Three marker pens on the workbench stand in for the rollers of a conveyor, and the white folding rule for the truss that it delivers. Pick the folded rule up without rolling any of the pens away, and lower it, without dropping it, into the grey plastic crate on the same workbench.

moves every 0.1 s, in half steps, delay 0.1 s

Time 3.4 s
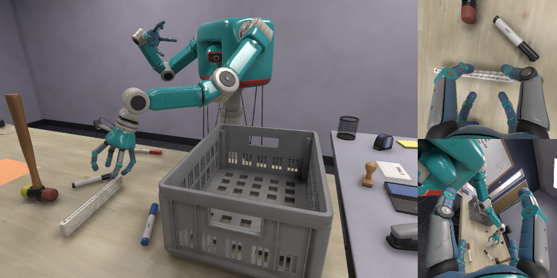C521 R444485565570507429429491430126t500427623i572500623m500572623r428500623e431532650 L428578407461590479449498586064t500539623i539500623m500461623r461500623e510526456

hold
hold
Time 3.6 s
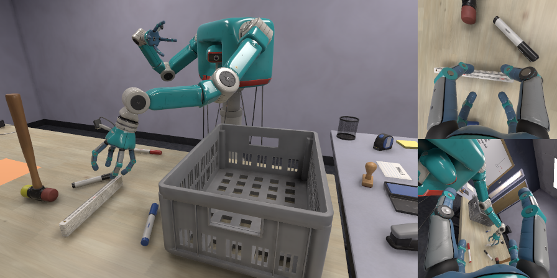C521 R444485565570507429429491430126t500427623i572500623m500572623r428500623e431532650 L428578407461590479449498586064t500539623i539500623m500461623r461500623e510526456

L502498499t500499500i499500500m500501500r501500500
L500508500t500495500i495500500m500505500r505500500
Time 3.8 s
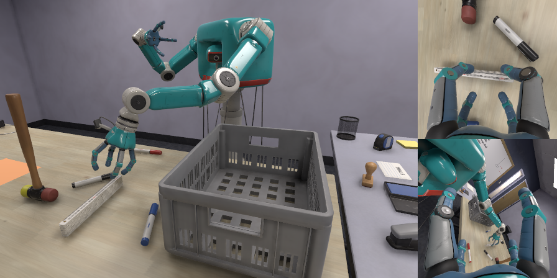C521 R444485565570507429429491430126t500427623i572500623m500572623r428500623e431532650 L428578407461590479449498586064t500539623i539500623m500461623r461500623e510526456

L500518500
L499528503t500495500i495500500m500505500r505500500
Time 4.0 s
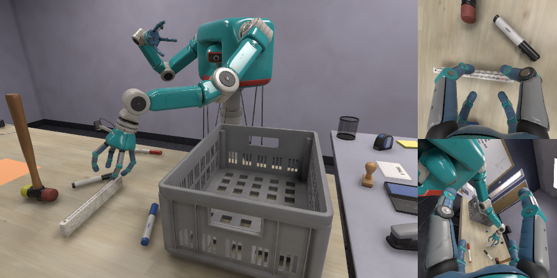C521 R444485565570507429429491430126t500427623i572500623m500572623r428500623e431532650 L428580407461590479449498586058t500535623i536500623m500464623r464500623e510526456

L498532501t500495500i495500500m500505500r505500500
L498530501t500495500i495500500m500505500r505500500
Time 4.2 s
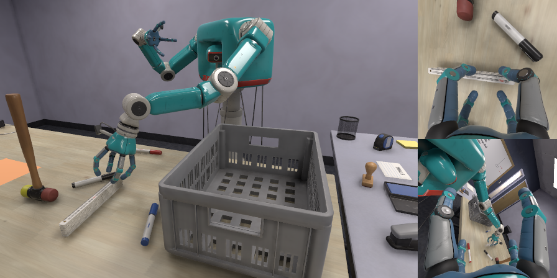C521 R444485565570507429429491430126t500427623i572500623m500572623r428500623e431532650 L427584407461590479449498586053t500533623i533500623m500467623r467500623e508526457

L498526501t500495500i495500500m500505500r505500500
L501520502t500495500i495500500m500505500r505500500
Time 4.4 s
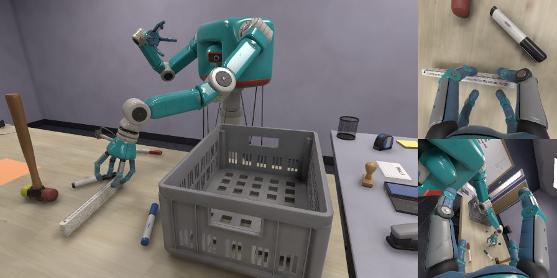C521 R444485565570507429429491430126t500427623i572500623m500572623r428500623e431532650 L427587407461590479449498586047t500530623i530500623m500470623r470500623e507525458

L503516501t500495500i495500500m500505500r505500500
L503512501t500495500i495500500m500505500r505500500
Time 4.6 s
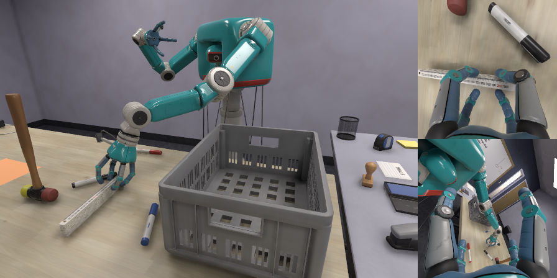C521 R444485565570507429429491430126t500427623i572500623m500572623r428500623e431532650 L427590407461590479449498586041t500527623i528500623m500472623r472500623e506525459

L500508500t500495500i495500500m500505500r505500500
L500506500t500495500i495500500m500505500r505500500
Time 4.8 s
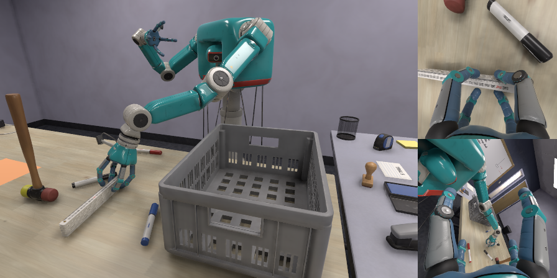C521 R444485565570507429429491430126t500427623i572500623m500572623r428500623e431532650 L427591407461590479449498586035t500524623i525500623m500475623r475500623e505525459

L502502499t500495500i495500500m500505500r505500500
L503500501t500495500i494500500m500505500r505500500
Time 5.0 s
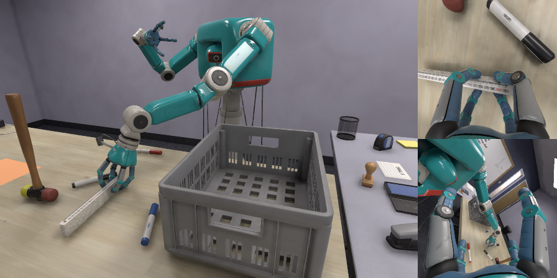C521 R444485565570507429429491430126t500427623i572500623m500572623r428500623e431532650 L427592407461590479449498586030t500521623i523500624m500478623r477500623e504525459

Lt500500499i500500499m500505500r501500500
Lt500501500m500506500
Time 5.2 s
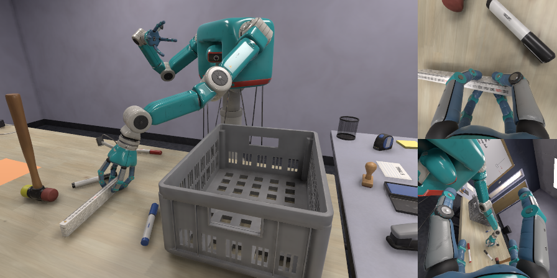C521 R444485565570507429429491430126t500427623i572500623m500572623r428500623e431532650 L427592407461590479449498586027t500520623i522500624m500480624r478500624e504525459

Lt500491496i487500494m500512494r514500494
Lt500482492i474500487m500523487r525500487
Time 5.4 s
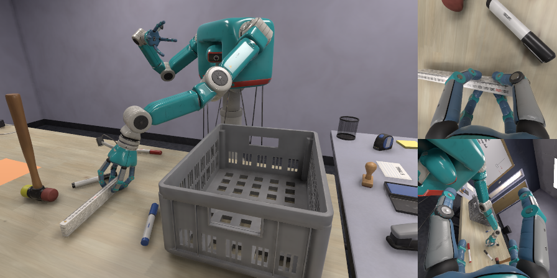C521 R444485565570507429429491430126t500427623i572500623m500572623r428500623e431532650 L427592407461590479449498586025t500520623i522500623m500481624r479500623e504525459

Lt500476486i466500479m500531478r532500479
L501496502i470500481
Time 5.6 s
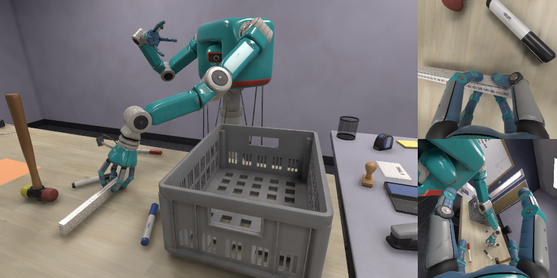C521 R444485565570507429429491430126t500427623i572500623m500572623r428500623e431532650 L427592407461590479449498586021t500517622i517500622m500482623r481500623e504525459

L503484501t500479488i472500482m500531478
L504470498
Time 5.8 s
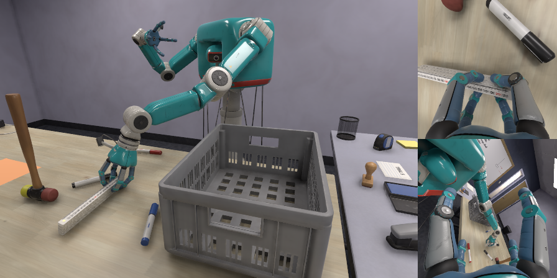C521 R444485565570507429429491430126t500427623i572500623m500572623r428500623e431532650 L427591407461590479449498586021t500516621i517500621m500482623r481500623e505525459

L507446497t500480489
L513428500
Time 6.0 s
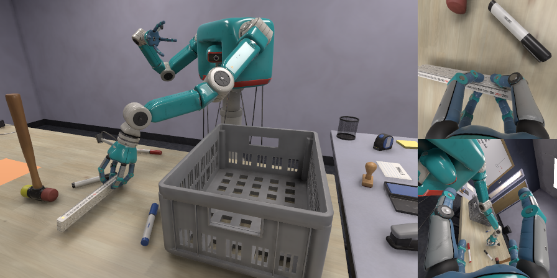C521 R444485565570507429429491430126t500427623i572500623m500572623r428500623e431532650 L428586407461590479449498586021t500516622i517500621m500482623r481500623e508526457

L526412499500498500500
L538404496
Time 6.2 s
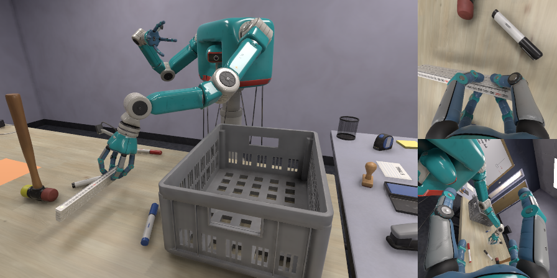C521 R444485565570507429429491430126t500427623i572500623m500572623r428500623e431532650 L430577406461590479448498585021t500516622i517500621m500482623r481500623e513526454

L548400493500496500500
L556404492500492500500
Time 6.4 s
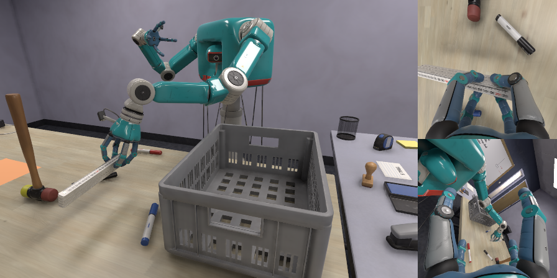C521 R444485565570507429429491430126t500427623i572500623m500572623r428500623e431532650 L435566406462590478447498585021t500516622i517500621m500482623r481500623e519525450

L564408490500490500500
L572414489501490497500
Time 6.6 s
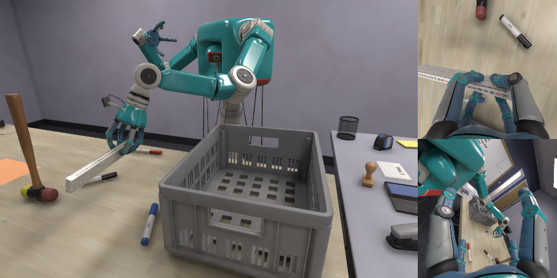C521 R444485565570507429429491430126t500427623i572500623m500572623r428500623e431532650 L442557404463590476444498583021t500516622i517500621m500482623r481500623e526523446

L580424487501490497500i473500483m500531477r531500479
L588434485500490500500
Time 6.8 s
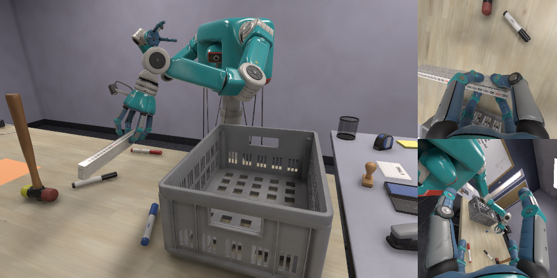C521 R444485565570507429429491430126t500427623i572500623m500572623r428500623e431532650 L450548403465590475441499580021t500516622i517500621m500482623r481500623e533521443

L596444484500488500500
L601454484501488497500e576490489
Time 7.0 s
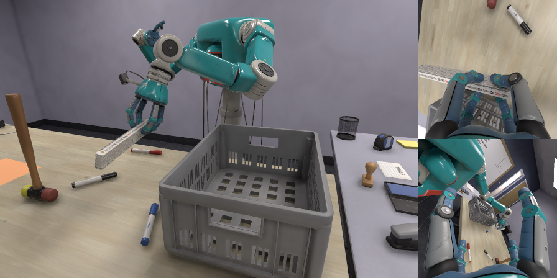C521 R444485565570507429429491430126t500427623i572500623m500572623r428500623e431532650 L461542401466590474437499578021t500516622i517500621m500482623r481500623e542519441

L602466483501490497500e577494495
L604476482499490498500e584494501
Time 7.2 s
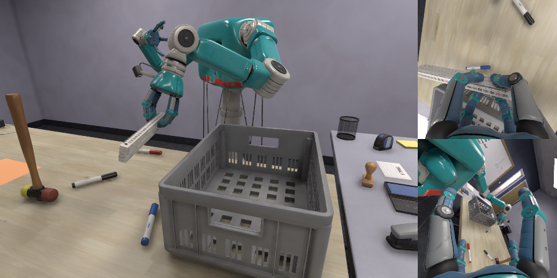C521 R444485565570507429429491430126t500427623i572500623m500572623r428500623e431532650 L472539399468591473434499575021t500516622i517500621m500482623r481500623e550518440

L609484482499488498500e587496506
L611490482499488498500i473500484m499532476e585498511
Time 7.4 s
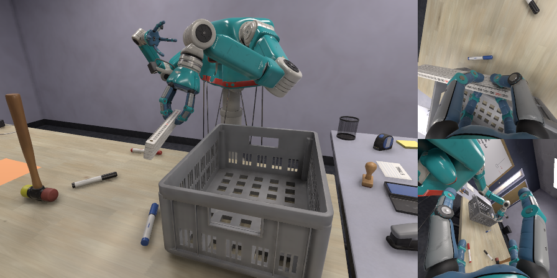C521 R444485565570507429429491430126t500427623i572500623m500572623r428500623e431532650 L484537397469591471431500572021t500516622i517500621m500482623r481500623e560518441

L609496482501490497500e581500517
L606500481501490497500e576500522
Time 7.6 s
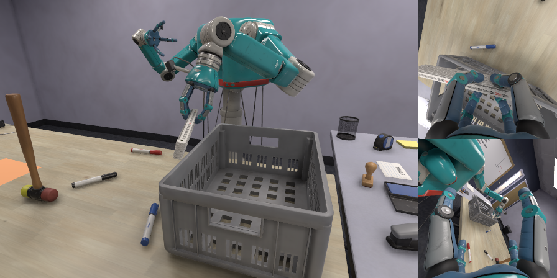C521 R444485565570507429429491430126t500427623i572500623m500572623r428500623e430532650 L495537395471591470428500569021t500516622i517500622m500482623r481500623e569518442

L608506481499490498500e575506529
L606512481499490498500e568510532
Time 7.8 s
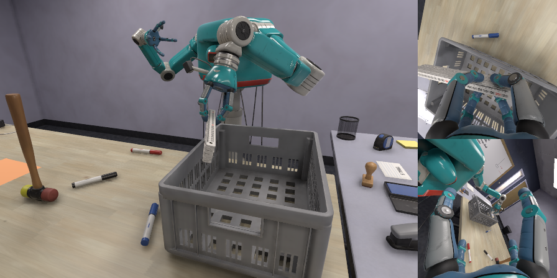C521 R444485565570507429429491430126t500427623i572500623m500572623r428500623e431532650 L507537393473591469426500567021t500516622i517500622m500482623r481500623e577518445

L601520484499492498500e563514537
L591530486499494498500e554516536
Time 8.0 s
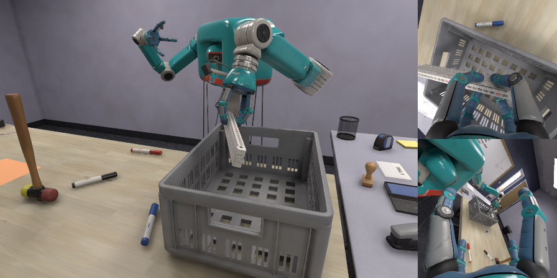C521 R444485565570507429429491430126t500427623i572500623m500572623r428500623e431532650 L519540391474591468423501564021t500516622i517500622m500482623r481500623e584520449

L564534490
L541532494t500481489m499532476
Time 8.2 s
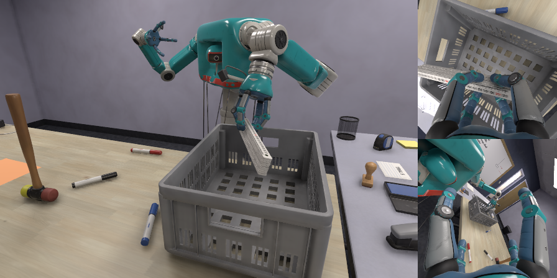C521 R445485565570507429429491430126t500427623i572500623m500572623r428500623e430532650 L526544390475591468423501563021t500516622i517500622m500482623r481500623e588521453

L519518498i474500485m499532476
L506504499m499532476
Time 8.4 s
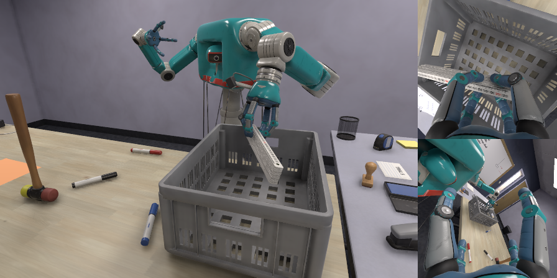C521 R444485565570507429429491430126t500427623i572500623m500572623r428500623e430532650 L529546389475591468423501563021t500516622i517500622m500482623r481500623e590522454

L500498500500498500500m499532475
Lm499532475
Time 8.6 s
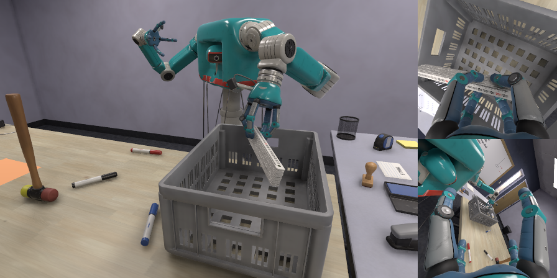C521 R444485565570507429429491430126t500427623i572500623m500572623r428500623e430532650 L529547389475591468422501563021t500516622i517500622m500482623r481500623e590522454

Lm499532475
Lm499532475
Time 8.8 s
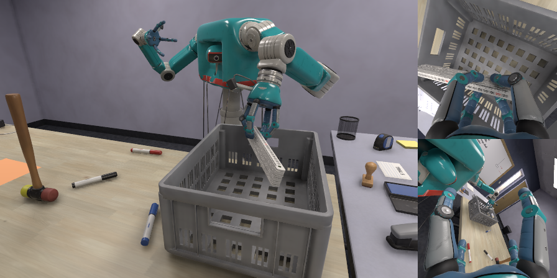C521 R444485565570507429429491430126t500427623i572500623m500572623r428500623e431532650 L528547389475591468422501563021t500516622i517500622m500482623r481500623e590522454

Lm499532475
Lm498532475
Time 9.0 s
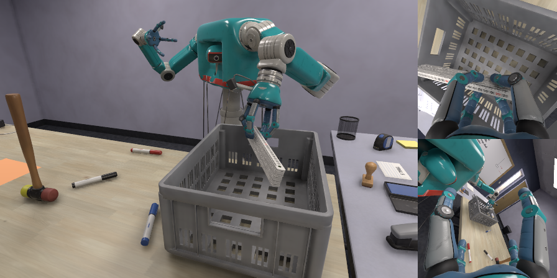C521 R444485565570507429429491430126t500427623i572500623m500572623r428500623e431532650 L528547389475591468422501563021t500516622i517500622m500482623r481500623e590522454

L500496500m498532475
Lm498532475
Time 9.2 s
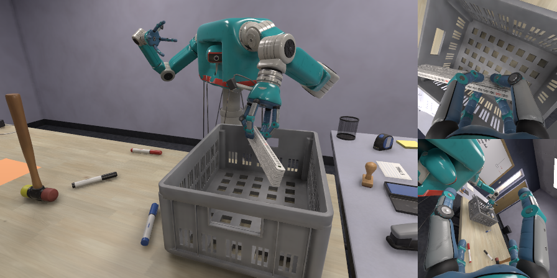C521 R444485565570507429429491430126t500427623i572500623m500572623r428500623e431532650 L528546389475591468422501563021t500516622i517500622m500482623r481500623e590522454

Lm498532475
Lm498532475
